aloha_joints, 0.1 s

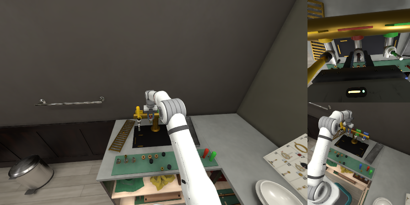R joints -24 50 62 0 68 11, 690 278 220, 0 0 -100, 22 -98 0, 30. Torso joints 552. Base. Camera 13 162 806, 84 11 -53, 13 -99 0
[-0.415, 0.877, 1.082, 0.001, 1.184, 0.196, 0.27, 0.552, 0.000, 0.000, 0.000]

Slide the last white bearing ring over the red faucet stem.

[-0.416, 0.887, 1.090, 0.001, 1.167, 0.196, 0.00, 0.552, 0.000, 0.000, 0.000]
